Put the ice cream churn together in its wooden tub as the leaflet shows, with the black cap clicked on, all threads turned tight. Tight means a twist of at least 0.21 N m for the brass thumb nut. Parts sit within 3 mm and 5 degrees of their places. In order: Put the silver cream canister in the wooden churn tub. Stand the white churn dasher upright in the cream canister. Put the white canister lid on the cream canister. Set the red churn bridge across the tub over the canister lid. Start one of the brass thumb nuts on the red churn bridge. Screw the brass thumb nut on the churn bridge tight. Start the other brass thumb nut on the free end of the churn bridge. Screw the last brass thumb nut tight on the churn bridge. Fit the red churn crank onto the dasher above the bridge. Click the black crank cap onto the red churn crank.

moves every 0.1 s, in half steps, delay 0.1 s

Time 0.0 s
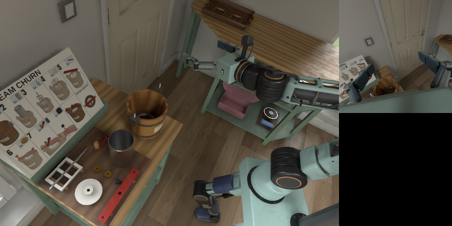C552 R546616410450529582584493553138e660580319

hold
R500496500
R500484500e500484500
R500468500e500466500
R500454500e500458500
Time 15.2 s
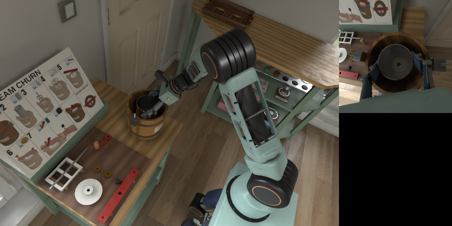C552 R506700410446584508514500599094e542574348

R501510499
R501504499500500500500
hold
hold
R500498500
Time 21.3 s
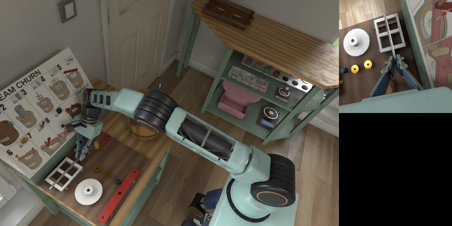C552 R442731362479590461412500548009e509618340

R499500501
hold
hold
hold
R500478500
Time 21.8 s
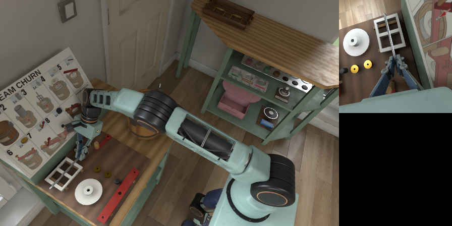C552 R442731362479590461412500548009e509618340

R500450500
R500420500
R503404503500500500500
R511396506
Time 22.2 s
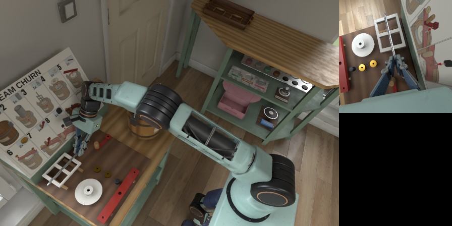C552 R442719362479590462412500548009e511611338

R522398515501498501500
R536404526511486509500e533424480
R549414536524474513500e542416471
R556418538532466519500
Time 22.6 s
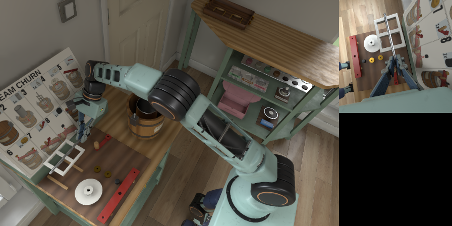C552 R448697366477591467410492542009e517594334

R561420544538462522500
R564424547538462522500
R564428547536462521500
R563430548536462521500
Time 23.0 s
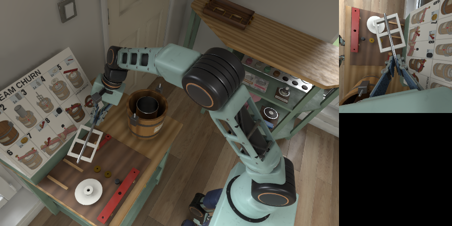C552 R460682374469594484405471514009e532573328

R565430548536462521500
R565430548533462521500
R567432550535462522500
R564436547533464521500
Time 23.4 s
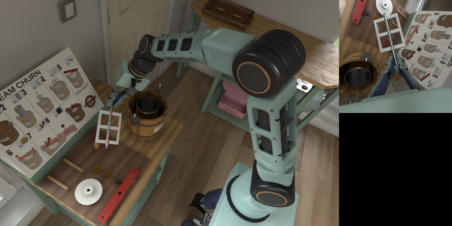C552 R476665386455589501414457473009e551559326

R560444542532466519500
R554450539532468519500
R550456538531468518500
R547462535529470516500
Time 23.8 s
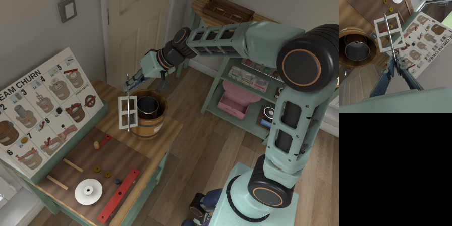C552 R489653395440580509432456442009e569552325

R545466532529470516500
R543472531531468518500
R543476531531468518500
R539484529531468518500
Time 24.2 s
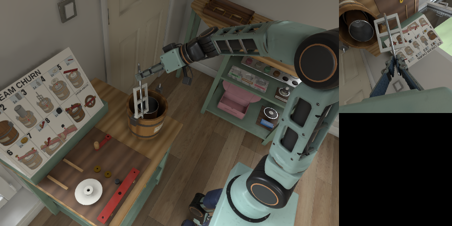C552 R499646402428569511453464419009e576551325

R538492528531466518500
R535504525532466519500
R532516522533466521500
R524534516533466521500e470530570
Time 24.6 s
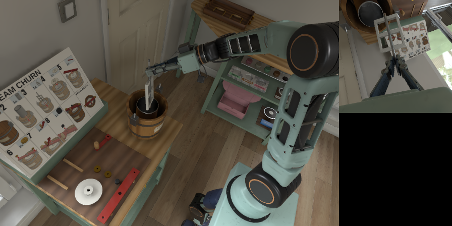C552 R507645408417555507479481404009e576553332

R515546510531470518500
R506542506522478512500
R501528501511488506500
R500516497506494503500
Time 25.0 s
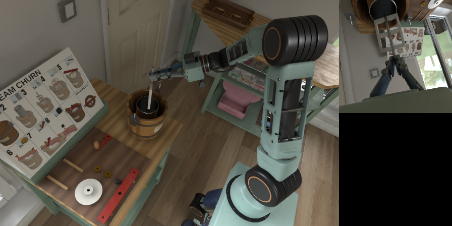C552 R510654410411545500499499400009e571559347

R499508499503496500500
R500504500
hold
hold
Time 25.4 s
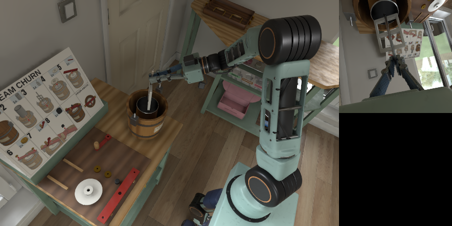C552 R510655410410544498502500400009e570561349

R501500499501500501500
hold
hold
hold
R493514501499502499500
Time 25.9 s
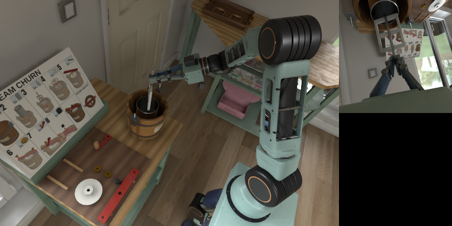C552 R510655410410544499502501400009e570561350

R490532501497504500500
R492546500499510501500
R499554499500518500500
R500556497500524500500
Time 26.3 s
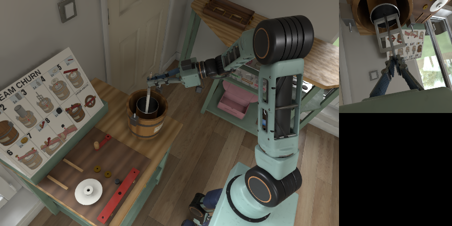C552 R508660410410544500500500400009e568563352

R499558496500528500500
R499556499500532500500
R499554496499534499500
R500554494499532499500
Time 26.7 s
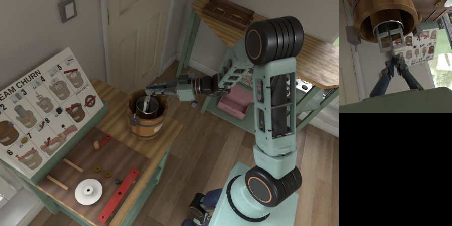C552 R508674410412543521477500403009e565566355

R502554496500530500500
R500550497500526500500
R501542499499520499500
R500528500
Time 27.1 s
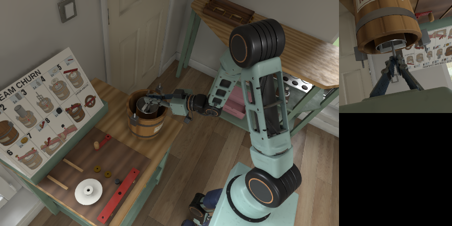C552 R508685409418543538458500409009e558571357

R500522500500504500500
R500520500
R500516500500500500500e480518508
R500510500e483512502
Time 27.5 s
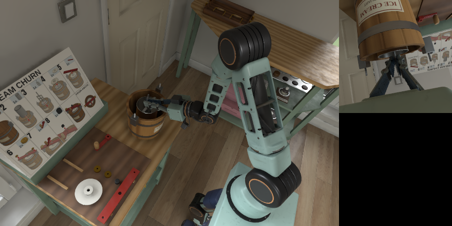C552 R508692408422544544451500413009e554575360

hold
hold
R499500501
hold
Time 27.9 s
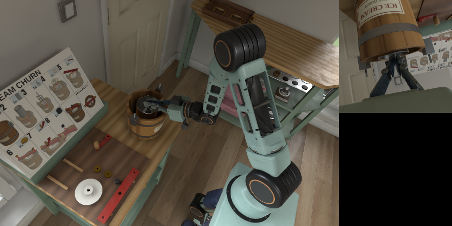C552 R508692409421544544452500413009e552576360

R500500500
hold
R500500500500500500527
hold
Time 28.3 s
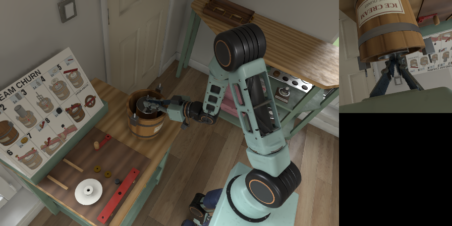C552 R508692409421544544452500413009e552576360

hold
R500500500
hold
hold
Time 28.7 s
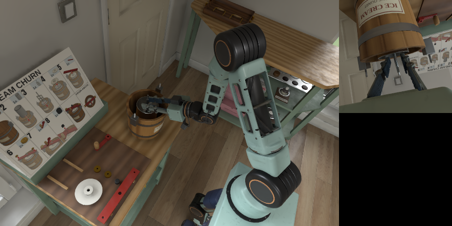C552 R508692409421544544452500413036e552576360

hold
R520492489e493496490
R539478480e499484482
R547450474e528458465
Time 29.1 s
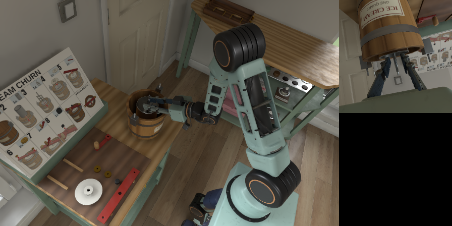C552 R511691407421544543452500412036e552576359

R547428477497500500500
R532426484484500498500
R514436489470500495503
R500450492465502492500
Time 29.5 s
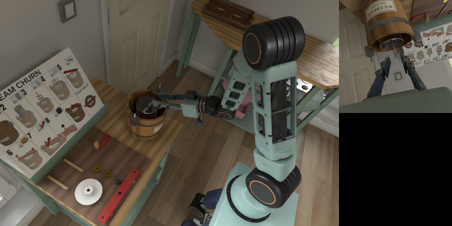C552 R519677403422548540451493413036e562563348

R493464490462504489500
R485482481462504489500
R479498473459506489500
R473506465459508489500
